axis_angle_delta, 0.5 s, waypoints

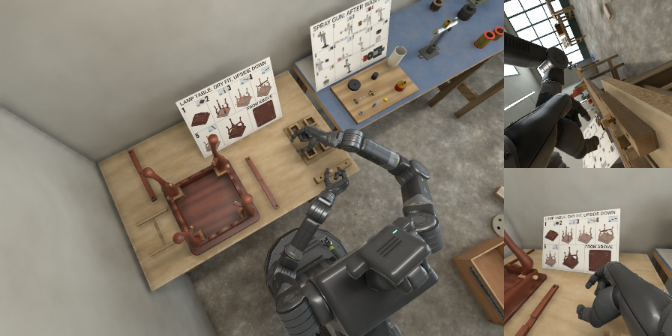R 533 -123 134, 10 70 -71, 99 -3 11, 20, tips 15 22 124, 15 71 125, 6 43 74, -10 40 66, -21 39 60. L 369 -213 86, 84 -44 -31, 46 89 0, 19, tips 15 -23 124, 15 -70 126, 6 -43 74, -10 -40 66, -22 -39 59. Base. Camera 239 257 1181, 27 -16 -95, -50 -87 0

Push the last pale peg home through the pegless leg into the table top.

right position: 0.0 0.0 0.0; thumb: 0.0 0.0 0.0; index: -0.1 -0.1 0.0; middle: 0.0 0.0 0.0; ring: 0.0 0.0 0.0; little: 0.0 0.0 0.0
left position: 0.2 0.2 -2.5; rotation: 0.13 0.05 0.99 0.5; gripper: 1.4; thumb: 0.0 -0.5 0.0; index: 0.0 0.6 0.0; middle: 0.0 0.0 0.0; ring: 0.0 0.0 -0.1; little: 0.0 0.0 0.0
base: 0.0 0.0 0.0
